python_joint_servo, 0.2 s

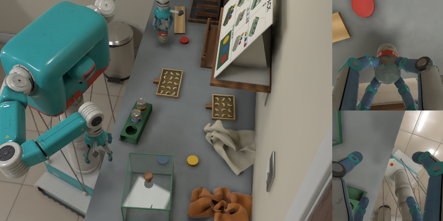R joints 68 67 -51 122 94 -98 -104, 386 -258 106, 0 1 -100, -99 14 0, 100, tips 0 -57 123, 56 0 123, 0 56 123, -57 0 123. L joints 65 134 -77 136 -72 68 -16, 218 491 104, 0 -1 -100, 85 -52 0, 32, tips 0 24 123, 24 0 123, 0 -21 122, -22 0 123. Torso joints 399. Base. Camera 1062 -912 1419, -33 56 -76, 86 51 0
right.servo_j([1.187, 1.178, -0.892, 2.132, 1.638, -1.717, -1.807])
right.gripper.move(0.100)
right.move_thumb(0.000, -0.057, 0.123)
right.move_index(0.056, 0.000, 0.123)
right.move_middle(0.000, 0.056, 0.123)
right.move_ring(-0.057, 0.000, 0.123)
left.servo_j([1.140, 2.334, -1.346, 2.381, -1.262, 1.188, -0.271])
left.gripper.move(0.032)
left.move_thumb(0.000, 0.024, 0.123)
left.move_index(0.024, 0.000, 0.123)
left.move_middle(0.000, -0.021, 0.122)
left.move_ring(-0.022, 0.000, 0.123)
torso.move(0.399)
base.move(0.000, 0.000, 0.000)

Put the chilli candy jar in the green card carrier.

right.servo_j([1.186, 1.179, -0.891, 2.134, 1.638, -1.716, -1.807])
right.gripper.move(0.099)
right.move_thumb(0.000, -0.056, 0.123)
right.move_index(0.057, 0.000, 0.123)
right.move_ring(-0.056, 0.000, 0.123)
left.servo_j([1.158, 2.151, -1.197, 2.376, -1.255, 1.288, -0.052])
left.gripper.move(0.017)
left.move_thumb(0.000, 0.007, 0.115)
left.move_index(0.000, 0.001, 0.111)
left.move_middle(0.000, 0.001, 0.111)
left.move_ring(0.002, 0.001, 0.111)
